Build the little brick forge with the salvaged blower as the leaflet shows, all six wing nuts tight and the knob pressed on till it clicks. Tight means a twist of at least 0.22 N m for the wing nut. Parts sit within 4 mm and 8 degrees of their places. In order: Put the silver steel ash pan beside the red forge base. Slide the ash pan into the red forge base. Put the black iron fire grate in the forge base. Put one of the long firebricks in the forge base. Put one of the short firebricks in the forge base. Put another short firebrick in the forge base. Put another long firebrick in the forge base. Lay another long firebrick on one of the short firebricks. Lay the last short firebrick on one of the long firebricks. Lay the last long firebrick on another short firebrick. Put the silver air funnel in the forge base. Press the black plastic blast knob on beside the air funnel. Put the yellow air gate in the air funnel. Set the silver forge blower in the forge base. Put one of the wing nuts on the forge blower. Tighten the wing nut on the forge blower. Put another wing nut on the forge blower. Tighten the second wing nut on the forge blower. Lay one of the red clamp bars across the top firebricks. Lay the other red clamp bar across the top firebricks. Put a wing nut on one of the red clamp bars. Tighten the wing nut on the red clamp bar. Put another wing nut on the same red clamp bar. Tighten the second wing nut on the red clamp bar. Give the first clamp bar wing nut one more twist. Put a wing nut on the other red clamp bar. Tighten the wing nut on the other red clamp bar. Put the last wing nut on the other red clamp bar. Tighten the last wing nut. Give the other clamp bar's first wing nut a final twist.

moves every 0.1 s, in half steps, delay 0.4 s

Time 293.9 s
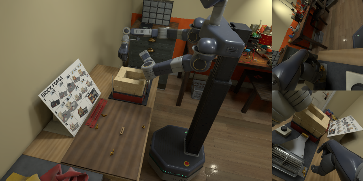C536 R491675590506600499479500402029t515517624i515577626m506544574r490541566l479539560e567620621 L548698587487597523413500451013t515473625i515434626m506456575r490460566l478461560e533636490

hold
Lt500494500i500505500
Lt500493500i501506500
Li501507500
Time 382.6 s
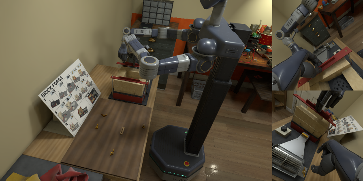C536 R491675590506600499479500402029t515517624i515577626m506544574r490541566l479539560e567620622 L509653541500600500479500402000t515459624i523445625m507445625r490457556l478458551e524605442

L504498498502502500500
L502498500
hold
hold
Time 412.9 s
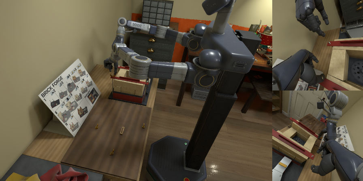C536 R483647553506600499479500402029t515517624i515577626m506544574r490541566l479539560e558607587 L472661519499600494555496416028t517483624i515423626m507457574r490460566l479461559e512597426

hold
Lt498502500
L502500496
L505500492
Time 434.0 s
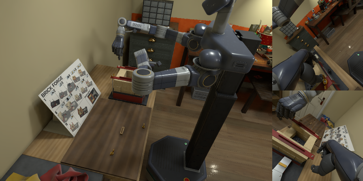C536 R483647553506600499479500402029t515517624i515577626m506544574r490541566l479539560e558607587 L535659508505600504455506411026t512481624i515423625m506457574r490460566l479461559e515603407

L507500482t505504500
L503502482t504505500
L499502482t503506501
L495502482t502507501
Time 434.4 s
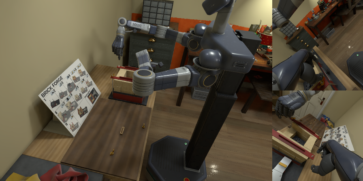C536 R483647553506600499479500402029t515517624i515577626m506544574r490541566l479539560e558607587 L537659506505600504455506411022t514477624i515423625m506457574r490460566l479461559e516603405

L493500482t501508501
L489500485t500508501e503498492
L487500489t498508500
L485502493t497508500
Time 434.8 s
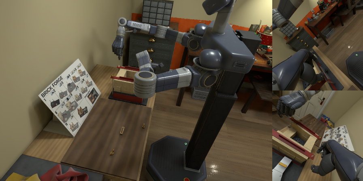C536 R483647553506600499479500402029t515517624i515577626m506544574r490541566l479539560e558607587 L537659503505600504455506411023t518478624i515423625m506457574r490460566l479461559e517603402

L486500497
L486500501t496504500
L488500505t495502500
L491498509t495500500
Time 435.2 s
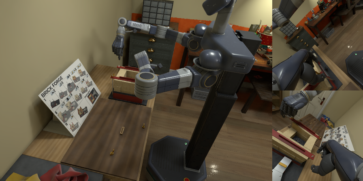C536 R483647553506600499479500402029t515517624i515577626m506544574r490541566l479539560e558607587 L535659501505600504455506411029t519484624i515423625m506457574r490460566l479461559e518603400

L491498511t495499500
L493500511t495498500
L497500512t495497500
L499500514t495496500
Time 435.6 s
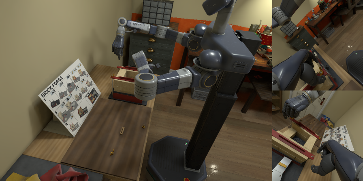C536 R483647553506600499479500402029t515517624i515577626m506544574r490541566l479539560e557607587 L532660501506600504455506411032t517487624i515423625m506457574r490460566l479461559e518604400

L503498514
L507498514t497494500
L509500513
L513500511t499493499
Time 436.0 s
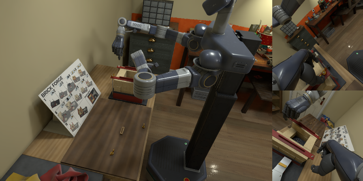C536 R483647553506600499479500402029t515517624i515577626m506544574r490541566l479539560e557607587 L530660504506600504455506411033t515488625i515423625m506457574r490460566l479461559e517604403

L515500509t500493499e495490512
L516498507t501493499e499494510
Lt502493499e498500506
Lt503493499
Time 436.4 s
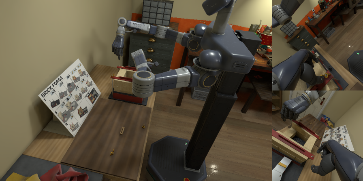C536 R483647553506600499479500402029t515517624i515577626m506544574r490541566l479539560e557607587 L531660507505600504455506411032t512487625i515423625m506457574r490460566l479461559e516604406

L506500500t504494500
Lt504495500
Lt504496500
Lt504497500
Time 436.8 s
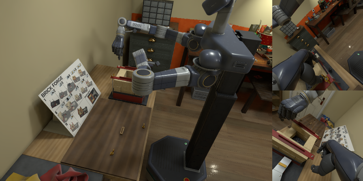C536 R483647553506600499479500402029t515517624i515577626m506544574r490541566l479539560e558607587 L532660508505600504455506411028t511483624i515423625m506457574r490460566l479461559e515603407

Lt504498500
Lt504498500
Lt504499500
Lt504499500
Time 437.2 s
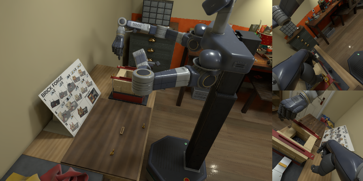C536 R483647553506600499479500402029t515517624i515577626m506544574r490541566l479539560e558607587 L533660508505600504455506411026t513481624i515423625m506457574r490460566l479461559e515603407

L504498498t504500500
hold
Lt504500500
Lt504500500
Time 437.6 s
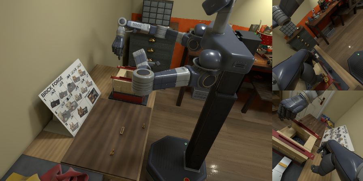C536 R483647553506600499479500402029t515517624i515577626m506544574r490541566l479539560e558607587 L533660508505600504455506411026t515481624i515423625m506457574r490460566l479461559e515603407

L506500498t504501500
L512500497
L518498495
L518498493
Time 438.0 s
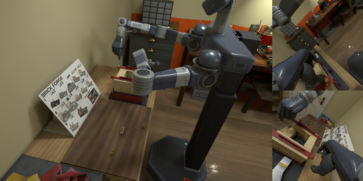C536 R483647553506600499479500402029t515517624i515577626m506544574r490541566l479539560e558607587 L533660508505600504455506411027t515482624i515423625m506457574r490460566l479461559e515603407

L515500491
L515500489t504500501
L515500485
L513500483
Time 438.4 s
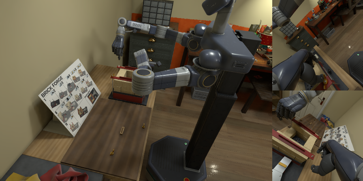C536 R483647553506600499479500402029t515517624i515577626m506544574r490541566l479539560e558607587 L535660508505600504455506411028t515483624i515423625m506457574r490460566l479461559e516603407

L507500482
L501502480t504503500
L499502480t503504500
L495502482t502505500
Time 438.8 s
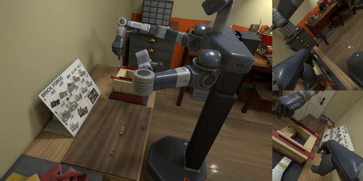C536 R483647553506600498479500402029t515517624i515577626m506544574r490541566l479539560e558607587 L537659506505600504455506411026t515481625i515423625m506457574r490460566l479461559e516603406

L493500484t501506500
L491500487t500507500e503498490
L487500489t499507500
L485500491t498506500
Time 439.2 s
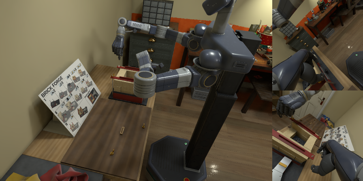C536 R483647553506600499479500402029t515517624i515577626m506544574r490541566l479539560e558607587 L537660503506600504455506411025t518480624i515423625m506457574r490460566l479461559e517603403

L486500495t496505500
L486500501
L486500505t495502500
L488500507t495501500
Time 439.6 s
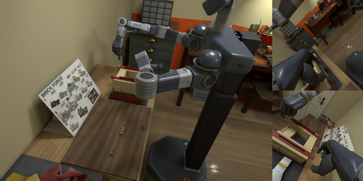C536 R483647553506600499479500402029t515517624i515577626m506544574r490541566l479539560e558607587 L535660501506600504455506411029t519484624i515423625m506457574r490460566l479461559e518603400

L491498509t494499500
L493498511t494498500
L495500512t495497500
L497500514
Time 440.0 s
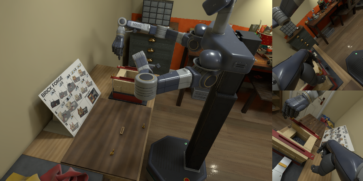C536 R483647553506600499479500402029t515517624i515577626m506544574r490541566l479539560e557607587 L532660501506600504455506411032t518487624i515423625m506457574r490460566l479461559e518604400

L501498514t496496500
L505498514t497495499
L507500514t497494499
L511500513t498493499e495492514
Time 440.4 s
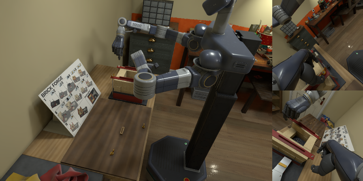C536 R483647553506600499479500402029t515517624i515577626m506544574r490541566l479539560e557607587 L530660503506600504455506411032t515487625i515423625m506457574r490460566l479461559e517605403

L515498511t499493499e495490512
L516498507t501493500
L518500503t502493500
L518498501t504493500
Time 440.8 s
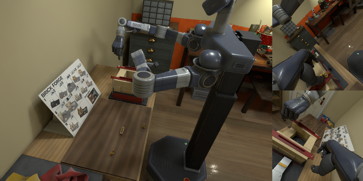C536 R483647553506600499479500402029t515517624i515577626m506544574r490541566l479539560e557607587 L530660506505600504455506411031t512486624i515423625m506457574r490460566l479461559e516605405

L520498499
L520500495t505495500
L517500491t506496500
L515500489t506498500
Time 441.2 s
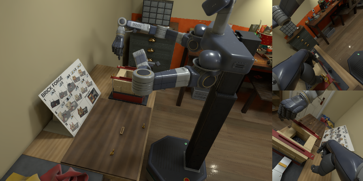C536 R483647553506600499479500402029t515517624i515577626m506544574r490541566l479539560e558607587 L533660508505600504455506411028t511483624i515423625m506457574r490460566l479461559e516603407

L515500485t506500500
L511502483t506502500
L507502482t505503500
L505502480t505505501
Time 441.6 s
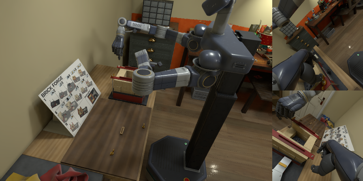C536 R483647553506600499479500402029t515517624i515577626m506544574r490541566l479539560e558607587 L536660507505600504455506411024t512479624i515423625m506457574r490460566l479461559e516603407

L501502480t504506501
L497502482t503507501
L493502482t502507501
L491502485t500508500
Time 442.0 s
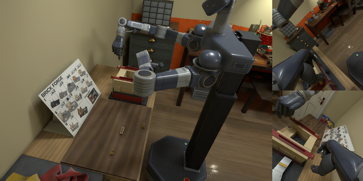C536 R483647553506600499479500402029t515517624i515577626m506544574r490541566l479539560e558607587 L537660505505600504455506411022t516477624i515423625m506457574r490460566l479461559e516603404

L491502489t499508500
L495500492t497507500
hold
Lt496503500
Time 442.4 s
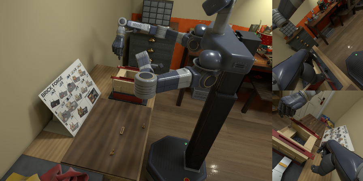C536 R483647553506600499479500402029t515517624i515577626m506544574r490541566l479539560e558607587 L536660502505600504455506411025t519480624i515423625m506457574r490460566l479461559e518603401

Lt495502500
L498500498e498494502
L492500499t495501500
L486500499t495500500
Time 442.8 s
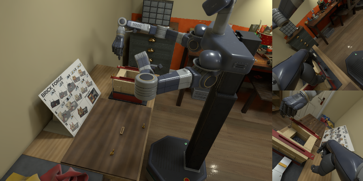C536 R483647553506600499479500402029t515517624i515577626m506544574r490541566l479539560e557607587 L535660501506600504455506411031t519486624i515423625m506457574r490460566l479461559e518604400

L486500501t495499500
L488500503
L490498505t496498500
L491498509
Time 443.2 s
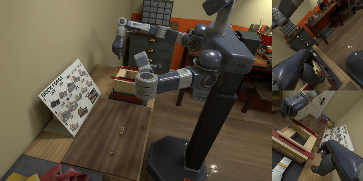C536 R483647553506600499479500402029t515517624i515577626m506544574r490541566l479539560e557607587 L534660501505600504455506411031t516486625i515423625m506457574r490460566l479461559e518603400

L493500513
L495500514t496498499
L497498514
L501498514
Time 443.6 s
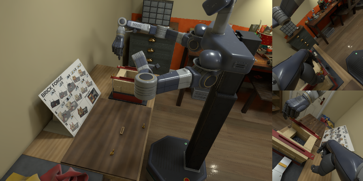C536 R483647553506600499479500402029t515517624i515577626m506544574r490541566l479539560e557607587 L531660501506600504455506411030t515485625i515423625m506457574r490460566l479461559e518604401

L505498516t498496499
L509498515
L511498513t499494500
L515498511
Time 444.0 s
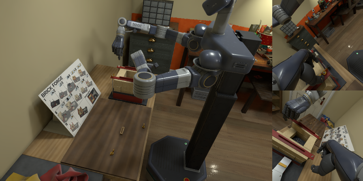C536 R483647553506600499479500402029t515517624i515577626m506544574r490541566l479539560e557607587 L530660504506600503455506411031t514486624i515423625m506457574r490460566l479461559e517604403

L517498509t501493500
L518498505t502493500e497490508
L520500501t503493500e496490506
L522500499t504493499e498496502
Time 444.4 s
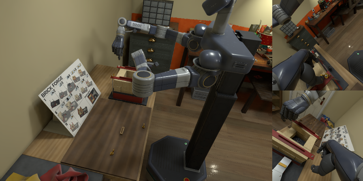C536 R483647553506600499479500402029t515517624i515577626m506544574r490541566l479539560e557607587 L531660507505600504455506411031t512486624i515423625m506457574r490460566l479461559e516604406

L522498497e500502500
L519498491t505495499
L517500489t505498500
L515500485t506500501
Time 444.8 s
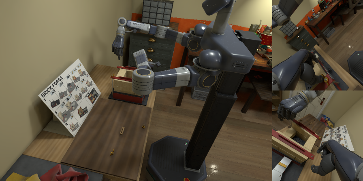C536 R483647553506600499479500402029t515517624i515577626m506544574r490541566l479539560e558607587 L534660508505600504455506411028t511483624i515423625m506457574r490460566l479461559e515603407

L513500483t506502501
L511500481t506503501
L507500482t505505501
L501502482t504506501
